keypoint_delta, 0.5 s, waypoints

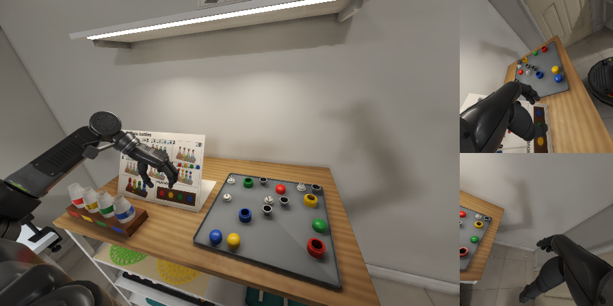R 374 100 112, 0 100 0, 64 0 77, 96, tips 15 -12 123, 21 106 124, 4 106 125, -13 107 122, -28 104 102. L -247 330 416, -1 100 0, -100 -1 -2, 50, tips 15 -14 124, 24 -79 125, 6 -79 125, -10 -40 65, -21 -39 59. Base. Camera 509, -4 49 87, 100 7 0

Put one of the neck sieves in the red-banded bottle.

R501500501499501500499501500t500500500 L693501504504500529503499474t500500500i500500500m500500500r500500500l501500500 B500500500
